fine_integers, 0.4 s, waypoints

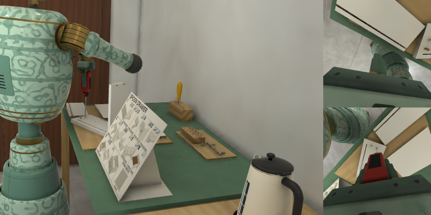R 305 -75 210, 2 -4 -100, 93 36 0, 42. L 307 111 87, 0 -4 -100, -42 -90 3, 0. Base. Camera -1096 -1290 644, 84 46 -28, 50 -87 7
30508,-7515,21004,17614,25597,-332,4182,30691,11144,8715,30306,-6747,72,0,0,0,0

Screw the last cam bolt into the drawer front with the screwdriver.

30531,-7604,19731,17742,25543,-392,3189,30793,11122,8699,30304,-6748,49,18,-10,-17,-3
